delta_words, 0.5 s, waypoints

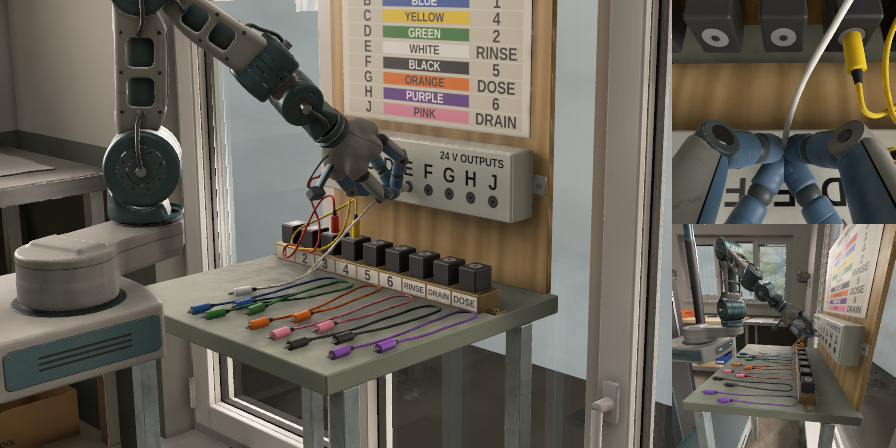R 82 365 1823, 57 64 52, -14 -55 83, 2, tips 0 -13 155, 12 0 155, 0 9 153, -8 0 153. Base. Camera 523, -1 23 97, 100 2 0

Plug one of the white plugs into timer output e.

R right 8 away 8 tipaway 0 close 2t500522486i467500475m500472478r529500477 B500500500
